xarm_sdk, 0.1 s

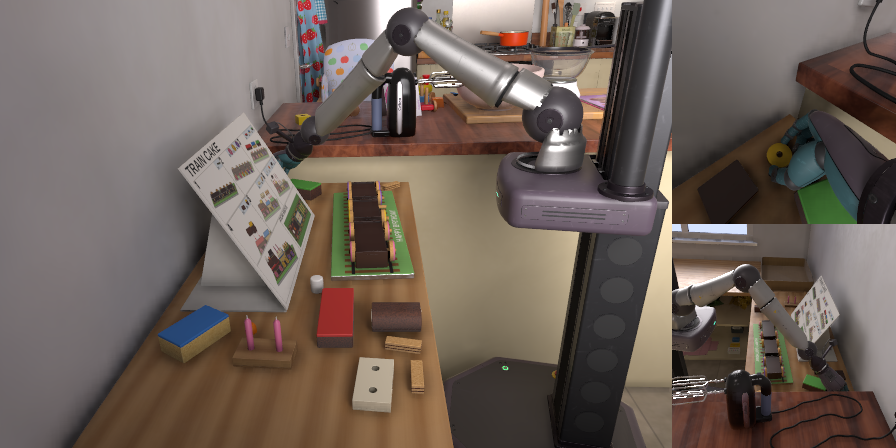R 777 -129 14, 38 32 -87, 65 -76 0, 24, tips 16 18 124, 15 70 125, 6 43 72, -10 41 64, -22 39 58. Base. Camera 203 1124 494, 26 -88 -40, -96 -27 -4
arm.set_servo_cartesian([776.7, -129.2, 14.5, 179.7, -29.9, 41.0])
arm.set_gripper_position(214)
arm.move_thumb(15.9, 17.5, 124.2)
arm.move_index(15.0, 70.2, 124.9)
arm.move_middle(6.3, 43.2, 72.2)
arm.move_ring(-10.1, 40.5, 63.9)
arm.move_little(-21.6, 39.4, 57.8)
base.move(0.0, 0.0, 0.0)

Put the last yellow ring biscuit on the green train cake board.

arm.set_servo_cartesian([776.5, -128.7, 17.3, 180.3, -30.0, 40.2])
arm.set_gripper_position(81)
arm.move_thumb(14.9, 22.2, 123.5)
arm.move_index(15.2, 67.1, 124.3)
arm.move_middle(6.3, 43.2, 69.3)
arm.move_ring(-10.1, 41.0, 61.5)
arm.move_little(-21.1, 39.8, 55.7)
base.move(-0.1, 0.1, 0.0)
